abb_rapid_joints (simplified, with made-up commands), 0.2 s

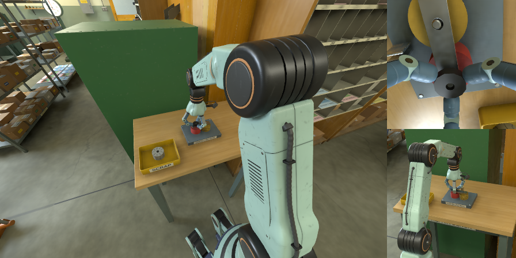R joints 17 13 94 4 62 -142, 455 -132 67, 1 0 -100, -55 83 0, 29, tips 0 -24 133, 18 11 133, -20 11 133. Torso joints 151. Camera 50 164 525, 59 -41 -70, -57 -82 0
MoveAbsJ [16.8,12.7,94.0,3.9,62.1,-141.8], v10, fine, tool0;
g_MoveTo 29.2;
Set_thumb [0.0,-24.0,132.6];
Set_index [18.0,10.6,132.8];
Set_middle [-19.8,11.5,132.8];
Set_torso [151.2];

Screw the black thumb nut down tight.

g_MoveTo 11.1;
Set_thumb [0.0,-13.2,127.4];
Set_index [6.1,3.5,123.8];
Set_middle [-6.1,3.5,123.7];
